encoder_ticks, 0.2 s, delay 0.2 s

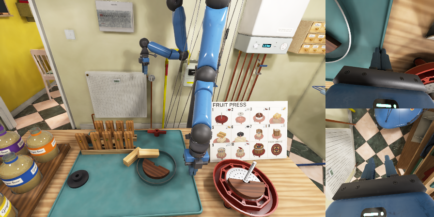R joints 14 -22 133 0 -111 -14, 285 -267 199, 0 0 -100, 0 100 0, 30. L joints 54 20 54 0 -75 16, 351 582 22, 0 0 -100, -94 34 0, 6. Torso joints 829. Base. Camera 674 908 617, -37 -76 -53, -91 41 5
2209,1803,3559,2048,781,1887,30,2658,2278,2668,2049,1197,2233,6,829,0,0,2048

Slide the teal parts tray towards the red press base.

2209,1802,3560,2048,782,1887,30,2691,2279,2667,2046,1196,2203,0,829,0,0,2048
